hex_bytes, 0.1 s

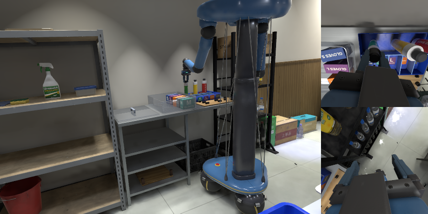R 1004 179 2022, 18 91 38, 90 0 -43, 94. L 271 217 2185, -4 98 18, 98 0 22, 29. Base. Camera 1234, -2 22 98, 100 7 0

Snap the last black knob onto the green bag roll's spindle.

8008008008008008000007F4805835800800800FFF800800800
